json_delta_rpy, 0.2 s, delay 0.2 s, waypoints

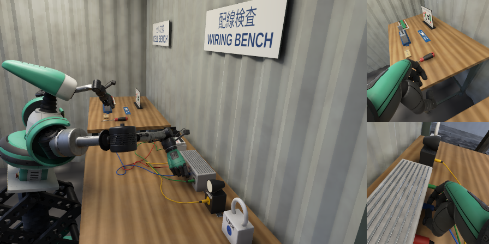R 582 -391 29, 38 -15 -91, -35 -94 1, 0, tips 15 35 105, 18 57 108, 6 45 62, -10 43 56, -21 42 51. L 510 407 173, 40 -15 -90, -34 -94 0, 15, tips 17 -26 107, 17 -68 108, 6 -44 74, -10 -40 66, -21 -39 59. Base. Camera -32 -1244 625, 54 79 -30, 84 -55 5

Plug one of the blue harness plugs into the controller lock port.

{"right": {"position": {"x": -1.3, "y": -0.9, "z": -1.4}, "rotation": {"roll": 0.1, "pitch": 0.1, "yaw": 4.9}, "grip": 0.01, "thumb": {"thumb_x": 6.9, "thumb_y": 23.2, "thumb_z": -14.9}, "index": {"index_x": 5.5, "index_y": -23.2, "index_z": -16.5}, "middle": {"middle_x": 0.0, "middle_y": -0.2, "middle_z": 0.2}, "ring": {"ring_x": -0.1, "ring_y": 0.1, "ring_z": -0.4}, "little": {"little_x": 0.3, "little_y": -1.2, "little_z": 0.8}}, "left": {"position": {"x": 2.8, "y": -1.6, "z": -1.3}, "rotation": {"roll": 0.1, "pitch": 0.4, "yaw": 0.4}, "thumb": {"thumb_x": 0.0, "thumb_y": 0.1, "thumb_z": 0.0}, "index": {"index_x": 0.1, "index_y": 0.4, "index_z": 0.2}, "middle": {"middle_x": 0.1, "middle_y": -0.1, "middle_z": -0.4}, "ring": {"ring_x": 0.0, "ring_y": 0.8, "ring_z": -0.5}, "little": {"little_x": 0.0, "little_y": 0.2, "little_z": 0.1}}, "base": {"forward": -0.2, "left": 0.0, "turn_left": -0.1}}
